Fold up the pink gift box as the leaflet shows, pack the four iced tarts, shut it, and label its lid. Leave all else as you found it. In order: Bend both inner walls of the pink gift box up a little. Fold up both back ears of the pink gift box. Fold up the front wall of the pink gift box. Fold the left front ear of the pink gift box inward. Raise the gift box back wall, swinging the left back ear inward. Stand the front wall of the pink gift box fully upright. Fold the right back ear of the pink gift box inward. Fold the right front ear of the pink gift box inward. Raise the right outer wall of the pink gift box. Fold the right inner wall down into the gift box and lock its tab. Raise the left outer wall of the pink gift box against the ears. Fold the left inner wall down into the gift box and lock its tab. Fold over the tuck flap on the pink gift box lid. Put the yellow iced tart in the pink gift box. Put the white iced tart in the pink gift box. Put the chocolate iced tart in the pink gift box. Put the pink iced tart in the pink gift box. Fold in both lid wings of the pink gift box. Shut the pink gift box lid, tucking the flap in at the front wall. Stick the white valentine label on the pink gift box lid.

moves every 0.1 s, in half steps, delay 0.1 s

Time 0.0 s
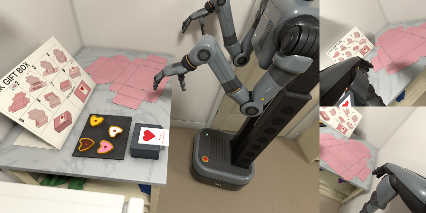C545 R555605510500600500403500523096t517487622i529606624m506607625r482607621e625627483 L517620399500600499597499477096t517513622i529394623m506393625r482393621e607628386

hold
R500494500 L500494500
R500480500e498482501 L500480500e498482501
R500464500e500464500 L500464500e500464500
R500456500e502456499 L500456500e502456499
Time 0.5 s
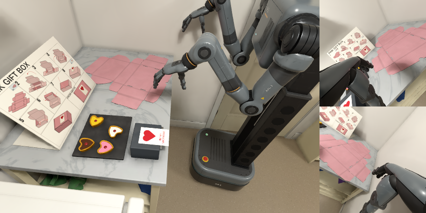C545 R555601511500600500403500523096t517487622i529606624m506607625r482607621e624625483 L517617399500600499597499477096t517513622i529394623m506393625r482393621e606627386

R502460499e503458498 L502460499e503458498
R500472500e506466499 L500472500e506466499
R500488500 L500488500
hold
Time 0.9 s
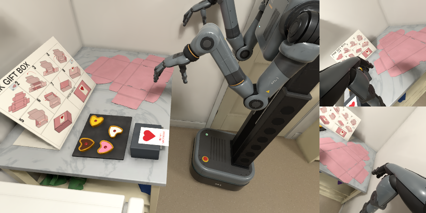C545 R555594510500600500403500523096t517487622i529606624m506607625r482607621e625616483 L517609399500600499597499477096t517513622i529394623m506393625r482393621e607618385

hold
hold
hold
B500500501
B500500506
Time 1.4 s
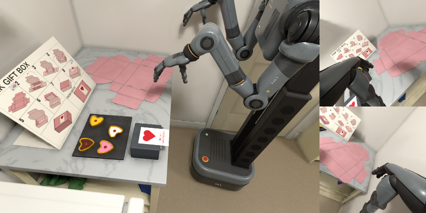C545 R555594510500600500403500523096t517487622i529606624m506607625r482607621e625616483 L517609399500600499597499477096t517513622i529394623m506393625r482393621e607618385

B500500514
B500500525
B500500535
L501500497 B500500544
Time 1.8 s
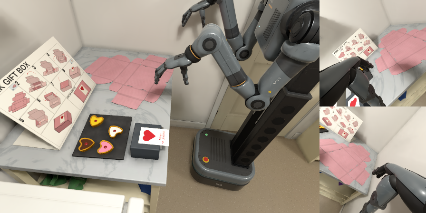C545 R552594507499600499402500520096t517487622i529606624m506607625r482607621e623616482 L518609395500600499598499480096t517513622i529394623m506393625r482393621e608618384

R498500497 B500500552
L501500497 B500500559
B500500565
B500500571
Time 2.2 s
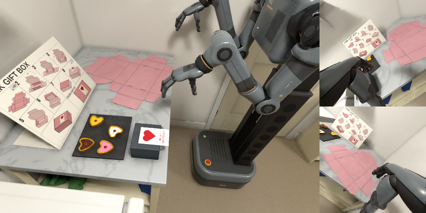C545 R541594492500600499400500505096t517487622i529606623m506607625r482607621e616616478 L525609376501600499600499495096t517513622i529394623m506393625r482393621e616618379

L502500499 B500500575
B500500579
B500500581
B500500583
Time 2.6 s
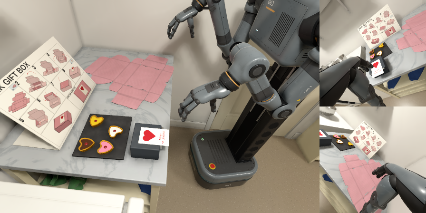C545 R531594467500600499402500483096t517487622i529606624m506607625r482607621e606616470 L541610350501600500599499517096t517513622i529394623m506393625r482393621e628618373

B500500582
B500500581
B500500578
B500500574
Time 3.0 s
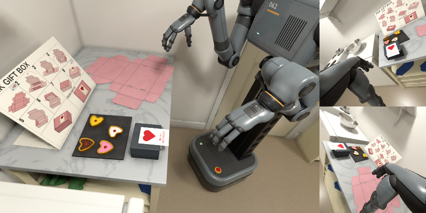C545 R525594438500600499409500459096t517487622i529606624m506607625r482607621e598616459 L564610327501600500591499541096t517513622i529394623m506393625r482393621e643618371

B500500569
B500500563
B500500557
B500500548
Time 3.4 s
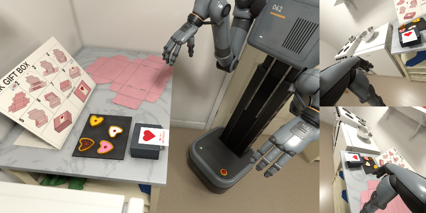C545 R527594413500600499419500441096t517487622i529606623m506607625r482607621e593616448 L587609312501600500581499559096t517513622i529394623m506393625r482393621e656618371

B500500540
L498500501 B500500531
R499500503 B500500521
B500500511
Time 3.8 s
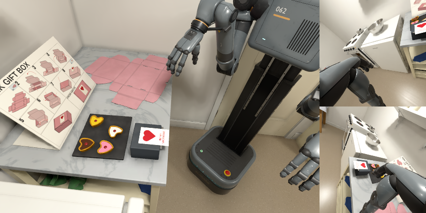C545 R530594397500600500427500431096t517487622i529606623m506607625r482607621e591616442 L603610305501600500573499569096t517513622i529394623m506393625r482393621e663618373

R499500503 L497498502 B503500503
B513500500
B527500499
B541500499
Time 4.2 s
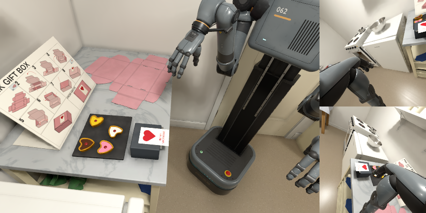C545 R530594395500600499429499430096t517487622i529606624m506607625r482607621e590616439 L604609304500600500571500570096t517513622i529394623m506393625r482393621e662618372

B552500500
B558500500
B558500500
B554500500
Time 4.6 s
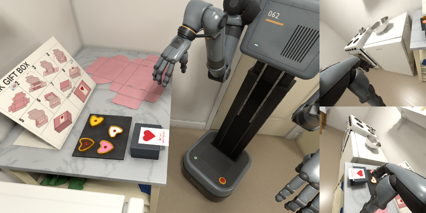C545 R514594379500600499429500430096t517487622i529606624m506607625r482607621e575616425 L588609289501600500571499570096t517513622i529394623m506393625r482393621e647618357

B546500500
B534500500
B519500500
R506496506
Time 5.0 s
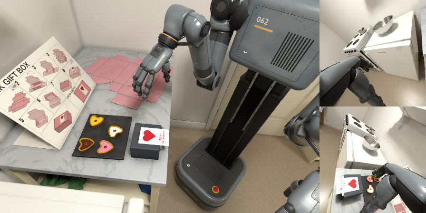C545 R499595365500600500429500430096t517487622i529606623m506607625r482607621e560616410 L573610274501600500571499570096t517513622i529394623m506393625r482393621e633618343

B501500500
hold
B502500500
L495504496 B504500500
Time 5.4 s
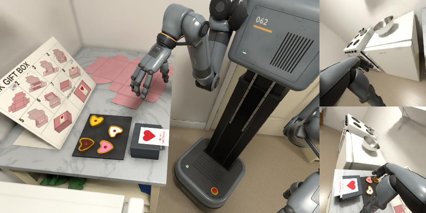C545 R499594365500600499429499430096t517487622i529606623m506607625r482607621e559616409 L573609274500600500571500570096t517513622i529394623m506393625r482393621e632618342

B505500500
B506500500
B506500500
B507500500
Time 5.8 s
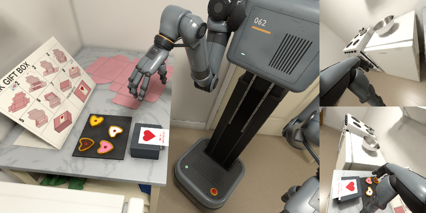C545 R497594363500600499429500430096t517487622i529606623m506607625r482607621e558616408 L571610272501600500571499570096t517513622i529394623m506393625r482393621e630618341

B508500500
B508500500
B509500500
B509500500
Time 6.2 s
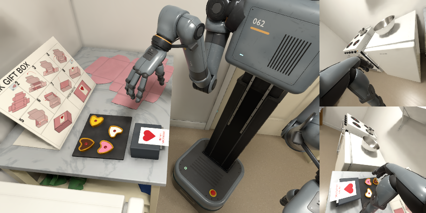C545 R495594361500600499429500430096t517487622i529606623m506607625r482607621e555616406 L569609270501600500571499570096t517513622i529394623m506393625r482393621e628618339

B510500500
B510500500
B511500500
B511500500
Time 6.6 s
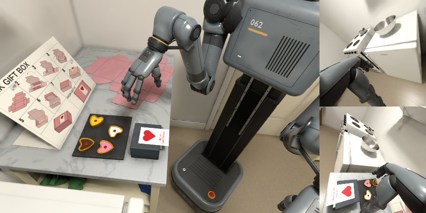C545 R492594358500600499429500430096t517487622i529606623m506607625r482607621e552616403 L566609267501600500571499570096t517513622i529394623m506393625r482393621e625618336

B511500500
B511500500
B511500500
B510500500
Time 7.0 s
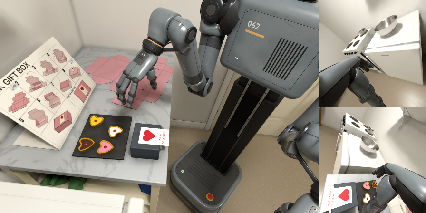C545 R488594355500600499429500430096t517487622i529606623m506607625r482607621e549616399 L563609264501600500571499570096t517513622i529394623m506393625r482393621e622618332

B510500500
B510500500
B510500500
B509500500
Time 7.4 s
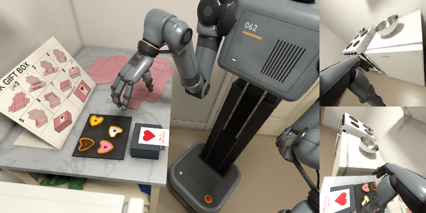C545 R485594351500600499429500430096t517487622i529606623m506607625r482607621e546616396 L559609261501600500571499570096t517513622i529394623m506393625r482393621e618618329

B509500500
B508500500
B508500500
B507500500
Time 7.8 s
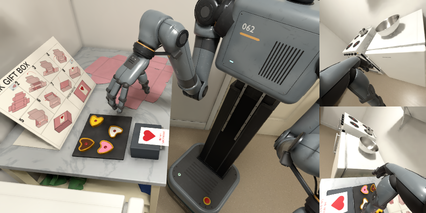C545 R482594349500600499429500430096t517487622i529606623m506607625r482607621e543616394 L557609258501600500571499570096t517513622i529394623m506393625r482393621e616618326

B506500500
B505500500
B505500500
hold
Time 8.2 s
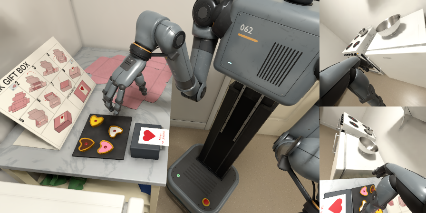C545 R480594347500600499429500430096t517487622i529606623m506607625r482607621e541616392 L555609256501600500571499570096t517513622i529394623m506393625r482393621e614618325

B502500500
hold
B502500500
hold
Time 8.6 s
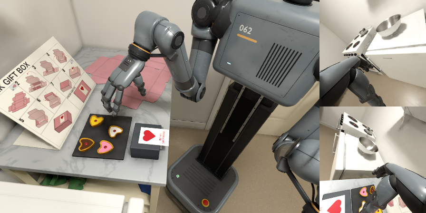C545 R479594346500600499429500430096t517487622i529606623m506607625r482607621e540616391 L554609255501600500571499570096t517513622i529394623m506393625r482393621e613618324

hold
hold
hold
hold
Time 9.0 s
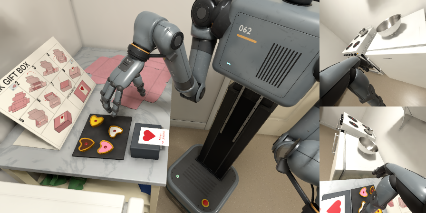C545 R479594346500600499429500430096t517487622i529606623m506607625r482607621e540616391 L554609255501600500571499570096t517513622i529394623m506393625r482393621e613618324

hold
hold
hold
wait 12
B500500497
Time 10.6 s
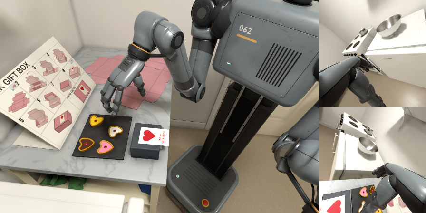C545 R479594346500600499429500430096t517487622i529606623m506607625r482607621e540616391 L554609255501600500571499570096t517513622i529394623m506393625r482393621e613618324

B500500491
B500500482
B500500474
R499500503 B500500466
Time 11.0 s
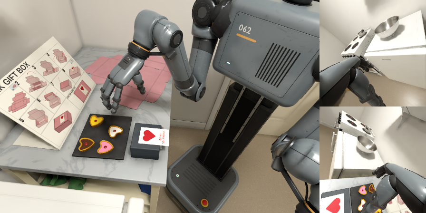C545 R478594350500600499426500432096t517487622i529606623m506607625r482607621e540616392 L550609256501600500574499568096t517513622i529394623m506393625r482393621e611618323

L497500502 B500500459
R499500503 B500500453
B500500447
B500500442
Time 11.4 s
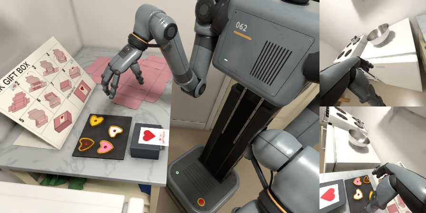C545 R475594365500600499418500442096t517487622i529606623m506607625r482607621e542616398 L534610263501600500582499558096t517513622i529394623m506393625r482393621e604618322

B500500436
B500500431
B500500426
B500500423
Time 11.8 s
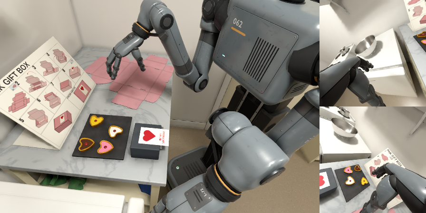C545 R474594389500600499409500459096t517487622i529606623m506607625r482607621e546616408 L512610277501600500591499541096t517513622i529394623m506393625r482393621e593618321

R501500502e502498492 B500500419
B500500417
B500500416
L499498503 B500500416
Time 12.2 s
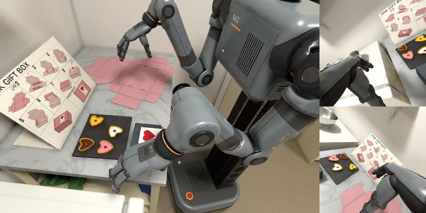C545 R480594418500600499402500482096t517487622i529606623m506607625r482607621e554616418 L489610301501600500598499518096t517513622i529394623m506393625r482393621e579618323

B500500415
B500500415
L502500499 B500500417
B500500420
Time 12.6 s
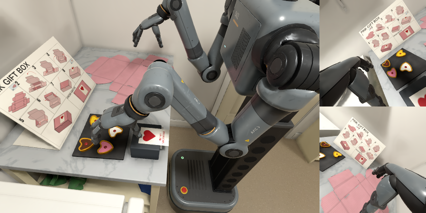C545 R492594445500600499400500507096t517487622i529606623m506607625r482607621e564616427 L472609330501600500600499492096t517513622i529394623m506393625r482393621e564618329

B500500423
B500500426
B500500431
B500500436
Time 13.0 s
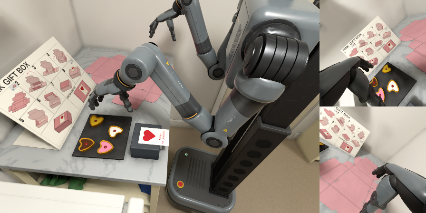C545 R510594467499600500405500530096t517487622i529606623m506607625r482607621e576616433 L464609359500600499595499470096t517513622i529394623m506393625r482393621e553618338

B500500441
B500500447
B500500454
R499500498 L501500497 B500500461
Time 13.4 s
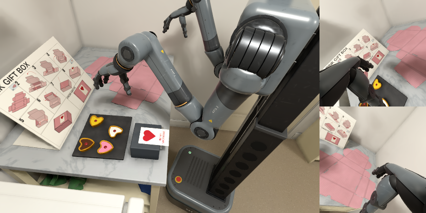C545 R526594481499600500411500546096t517487622i529606623m506607625r482607621e585616436 L462609382500600499589499454096t517513622i529394623m506393625r482393621e546618346

B500500468
B500500475
L499500498 B500500483
R497498499e504500507 B500500491
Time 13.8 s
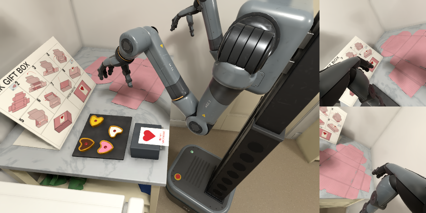C545 R535594486499600500416500554096t517487622i529606623m506607625r482607621e591616436 L463609394500600499584499446096t517513622i529394623m506393625r482393621e543618351

Re504500507 L499500498
hold
hold
hold
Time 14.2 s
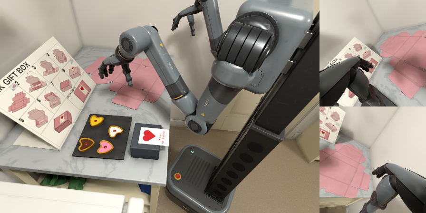C545 R535594487499600500416500555096t517487622i529606623m506607625r482607621e592616437 L463609395500600499584499445096t517513622i529394623m506393625r482393621e542618352

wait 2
Rm500495500r500499500
Rm500471496r502482501
Rm500446478r504452490
Ri500499500m500446461r505437462
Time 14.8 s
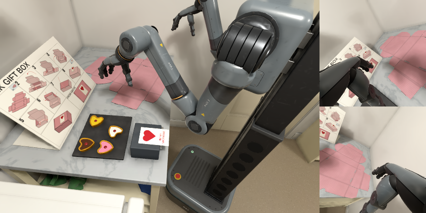C545 R535594487499600500416500554096t517487622i529606623m506599624r482603622e592616437 L463609394500600499584499445096t517513622i529394623m506393625r482393621e542618352

Rm500466455r503454450
Rm500487470r501479460
Rr500497478
Rm500499496
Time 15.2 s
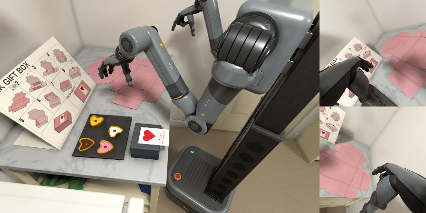C545 R535594487499600500416500554071t517487622i529605624m506545579r487541576e592616437 L463609394500600499584499445096t517513622i529394623m506393625r482393621e542618352

Rr500500495
Lm500505500r500501500
Lm500529496r502518501
Lm500554478r504547491
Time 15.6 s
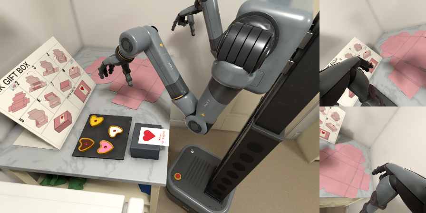C545 R535594487499600500416500554071t517487622i529605624m506544575r487540567e592616437 L463609394500600499584499445096t517513622i529394623m506394625r482393621e542618352

Li500501500m500554461r505563462
Lm500534455r503548446
Lm500513470
hold
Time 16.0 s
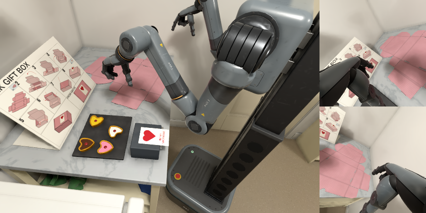C545 R535594487499600500416500554071t517487622i529605624m506544575r487540567e592616437 L463609394500600499584499445072t517513622i529395624m506453589r487457589e542618352

Lm500501496r500500494
R497500502 L501502502
R467510518501496502500e509502532 L511512516502504503500e508502473
R434520537503494505500e519502567 L523524533506510506500e513504445
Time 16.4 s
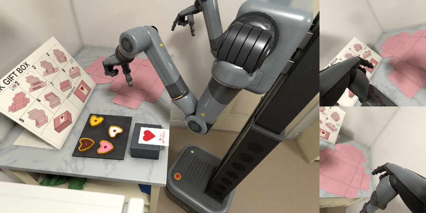C545 R535594487499600500416500554071t517487622i529605624m506544575r487540567e592616437 L463610395500600499584499445071t517513622i529395624m506456575r487460567e542618352

R416526547504492507500e524498585 L530530541507512505500e513502429
R413526549502492508500e525490589 L531532543508512507500e507496427
R414528548502492508500e523482590 L530532541508512507500e503492427
R413530546503492510500e513480577 L530534541508514507500e507492443
